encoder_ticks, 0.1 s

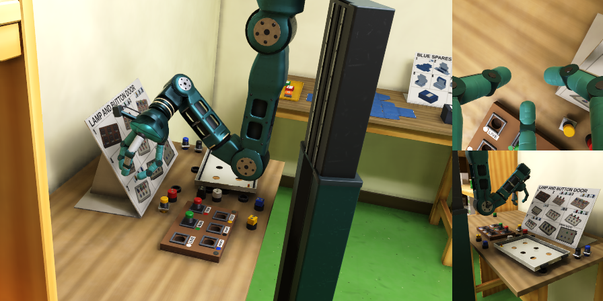R joints 19 -4 138 66 -101 116, 393 58 169, 38 29 -88, -22 -89 -39, 41, tips 0 -29 152, 25 14 152, -25 14 153. Torso joints 744. Base. Camera 251 1057 696, -8 -91 -42, -99 5 9
2266,2001,3623,2796,901,3368,41,0,-29,152,25,14,152,-25,14,153,744,0,0,2048

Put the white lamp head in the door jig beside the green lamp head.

2439,1993,3642,2865,846,3410,41,0,-28,153,24,15,152,-25,15,153,744,0,0,2048
